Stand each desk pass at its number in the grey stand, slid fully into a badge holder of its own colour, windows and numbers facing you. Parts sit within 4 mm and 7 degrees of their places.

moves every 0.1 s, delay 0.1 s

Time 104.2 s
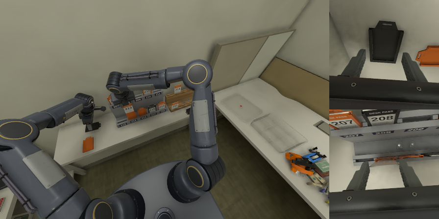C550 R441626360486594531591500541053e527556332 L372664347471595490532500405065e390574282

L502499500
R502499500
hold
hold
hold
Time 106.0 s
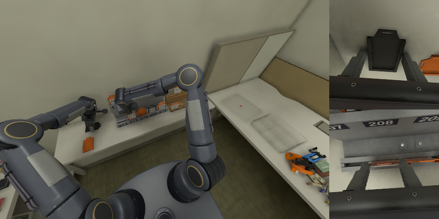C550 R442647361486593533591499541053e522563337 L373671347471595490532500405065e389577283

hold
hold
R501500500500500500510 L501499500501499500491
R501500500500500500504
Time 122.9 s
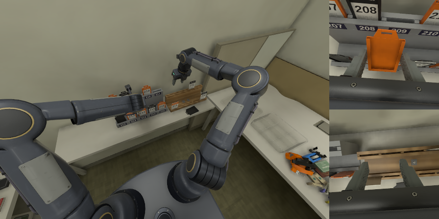C550 R522622410487595529591500541056e570559326 L454631366472573562591501541060e419550280

R541495524e506516511 L545487531517500507500
R541495525e504517512 L546486532517500507500
R541498524 L544487532516500507500
R538501523 L542487534517500507500
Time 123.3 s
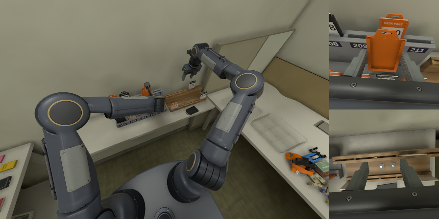C550 R542621423487595527591500541056e574567332 L475625382465551578591500541060e441557294

R533508520500500499500 L537488536516500507500
R524513515499500499500 L527490536514500506500
R513518507 L510494533509500504500
R504517501 L497497524505501501500
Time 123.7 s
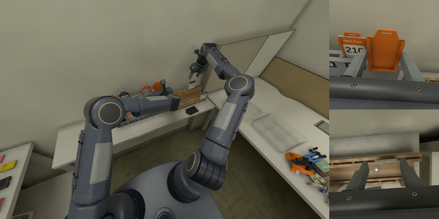C550 R552626429487596526591501541056e573574336 L486621397461532586591501541060e456567300

R500510498 L493498513
hold
hold
hold
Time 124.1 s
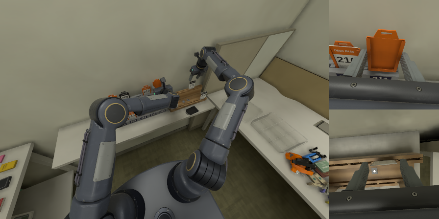C550 R553629430488596527591500541056e574574336 L485621401461531587591500541060e456568302

hold
hold
R498498498 L498499498
R498497497 L498499497
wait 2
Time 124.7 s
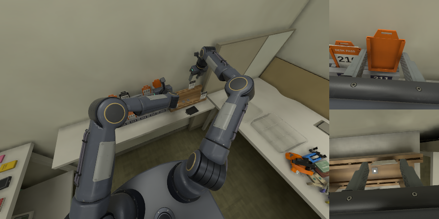C550 R552628429488596527591500541056e574574336 L485621400461531587591500541060e455568302

hold
R499499499500500500497
hold
hold
R500499498
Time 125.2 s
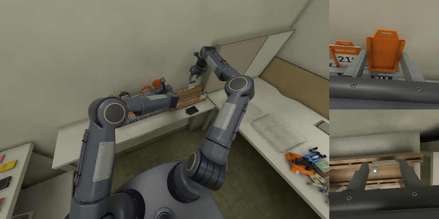C550 R552629429488596526591500541053e574574336 L485621400461531587591500541060e455568302

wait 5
R499499499501500500504
hold
hold
hold
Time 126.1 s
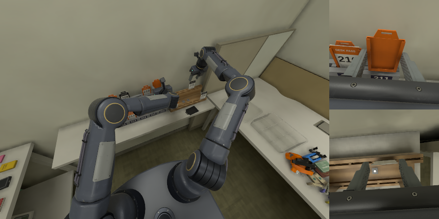C550 R552629429488595527591500541054e574574336 L485621400461531587591500541060e455568302

hold
hold
R500501498 L497501504500499501500
R500504498 L495504509
R500505498 L496508508
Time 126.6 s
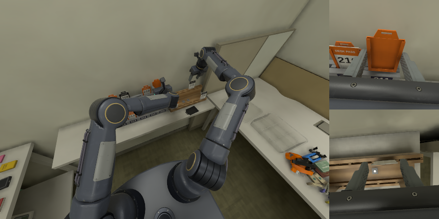C550 R552630429488595527591500541057e575574336 L484622402460531586591501542060e456570303

R499505498 L498510502
R499505498 L499512498
R499505498 L499515498
R500504498500501500500 L499514499
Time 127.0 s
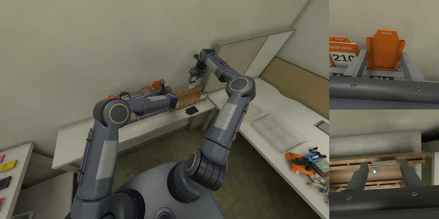C550 R552632429488595527591500541057e575575336 L484628403460531587591501541060e457573304

R500503498 L499510499
R499501498500500500500
hold
hold
